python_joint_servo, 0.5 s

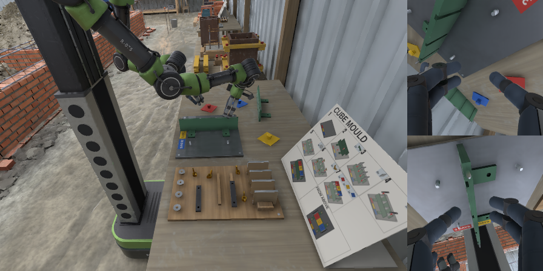R joints -23 27 65 36 -97 127, 498 30 961, -40 -16 -90, 0 -98 18, 39, tips 0 -29 146, 12 28 147, -12 27 147. L joints -31 -24 126 -23 -110 -18, 354 133 971, 52 -11 -85, -53 73 -43, 39, tips 0 29 145, 12 -27 146, -12 -27 146. Torso joints 772. Base. Camera 431 -860 1500, -5 80 -60, 100 2 -6
right.servo_j([-0.406, 0.478, 1.136, 0.631, -1.686, 2.217])
right.gripper.move(0.039)
right.move_thumb(0.000, -0.029, 0.146)
right.move_index(0.012, 0.028, 0.147)
right.move_middle(-0.012, 0.027, 0.147)
left.servo_j([-0.542, -0.421, 2.200, -0.394, -1.911, -0.311])
left.gripper.move(0.039)
left.move_thumb(0.000, 0.029, 0.145)
left.move_index(0.012, -0.027, 0.146)
left.move_middle(-0.012, -0.027, 0.146)
torso.move(0.772)
base.move(0.000, 0.000, 0.000)

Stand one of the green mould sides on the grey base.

right.servo_j([-0.406, 0.481, 1.128, 0.636, -1.680, 2.217])
right.move_thumb(0.000, -0.028, 0.146)
right.move_middle(-0.012, 0.028, 0.147)
left.servo_j([-0.909, -0.379, 2.133, -0.516, -1.848, -0.554])
